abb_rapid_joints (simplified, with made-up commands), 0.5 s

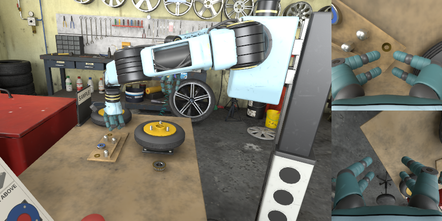R joints 103 47 -108 110 -85 78 154, 445 -166 171, 0 0 -100, 3 100 0, 58, tips 18 -37 131, 19 37 131, -19 37 131, -19 -37 131. L joints 76 22 -98 63 -96 72 11, 560 132 27, 0 0 -100, 85 -53 0, 21, tips 19 18 109, 19 -19 109, -19 -18 109, -19 18 109. Torso joints 722. Base. Camera -8 779 426, 42 -84 -34, -89 -46 5
T_ROB_R: MoveAbsJ [103.2,46.6,-108.3,110.4,-84.6,78.5,153.6], v10, fine, tool0;
T_ROB_R: g_MoveTo 58.0;
T_ROB_R: Set_thumb [18.2,-36.9,131.0];
T_ROB_R: Set_index [18.6,37.4,131.0];
T_ROB_R: Set_middle [-18.6,37.2,131.0];
T_ROB_R: Set_ring [-18.6,-36.9,130.8];
T_ROB_L: MoveAbsJ [76.0,21.6,-97.8,63.0,-96.1,72.3,11.2], v10, fine, tool0;
T_ROB_L: g_MoveTo 20.9;
T_ROB_L: Set_thumb [18.7,18.4,109.4];
T_ROB_L: Set_index [18.6,-18.7,109.0];
T_ROB_L: Set_middle [-18.6,-18.1,108.8];
T_ROB_L: Set_ring [-18.6,18.1,108.7];
Set_torso [721.8];
Set_base [0.0,0.0,0.0];

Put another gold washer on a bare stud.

T_ROB_R: MoveAbsJ [103.2,46.6,-108.3,110.3,-84.5,78.5,153.5], v10, fine, tool0;
T_ROB_R: g_MoveTo 58.3;
T_ROB_R: Set_thumb [18.6,-37.7,130.5];
T_ROB_R: Set_index [18.6,37.8,130.9];
T_ROB_R: Set_middle [-18.6,37.7,131.0];
T_ROB_R: Set_ring [-18.6,-37.6,130.8];
T_ROB_L: MoveAbsJ [75.1,20.6,-98.2,61.5,-96.6,71.5,10.6], v20, fine, tool0;
T_ROB_L: Set_index [18.6,-19.0,108.9];
T_ROB_L: Set_middle [-18.6,-17.9,108.8];
T_ROB_L: Set_ring [-18.6,17.8,108.0];
Set_base [0.1,0.0,0.0];
